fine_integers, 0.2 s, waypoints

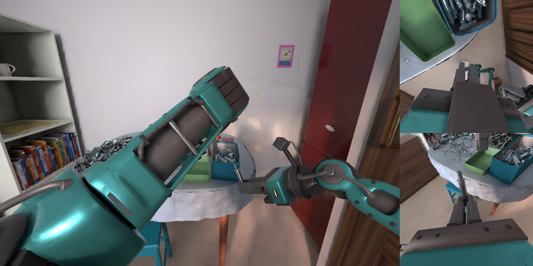R 449 288 128, -7 86 -50, 100 8 0, 10. L 503 473 151, 3 -20 -98, 20 -96 21, 11. Camera 101 71 401, 62 72 -29, 76 -65 0
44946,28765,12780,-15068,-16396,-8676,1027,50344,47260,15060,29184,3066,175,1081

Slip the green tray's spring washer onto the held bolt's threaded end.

44950,28748,12802,-15072,-16394,-8688,715,48735,42333,17015,27896,2187,210,984
